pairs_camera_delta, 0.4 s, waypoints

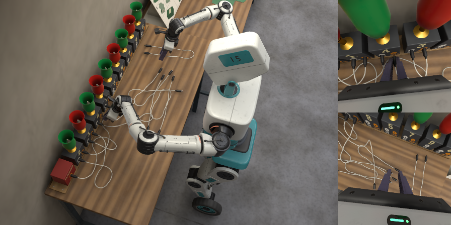R -41 -316 2052, -30 44 84, 12 -86 50, 27. L -339 23 1983, -48 29 83, 33 -82 48, 13. Base. Camera 1804, 3 -50 -87

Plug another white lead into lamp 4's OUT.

R: position x=+0 y=+0 z=+0 | L: position x=-17 y=-6 z=+2 rotation rx=+0.1 ry=-0.1 rz=+0.1 grip=-12 | base forward=+0 left=+0 turn_left=+0.0
